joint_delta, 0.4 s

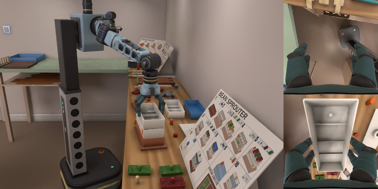R joints 95 113 -119 46 105 -72 -51, 64 -781 134, 0 0 -100, 95 -32 0, 84, tips 19 -49 131, 19 51 131, -19 51 131, -19 -50 131. L joints 34 80 -19 133 94 -107 118, 342 308 302, 0 0 -100, -34 -94 0, 112, tips 19 66 131, 19 -66 131, -19 -66 131, -19 66 131. Torso joints 826. Base. Camera -443 -1601 543, 47 82 -32, 87 -49 1

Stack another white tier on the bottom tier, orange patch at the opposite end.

R500500500499500499500513t500491500i500509500m500509500r500492500 Li500500500m500500500 B500500500
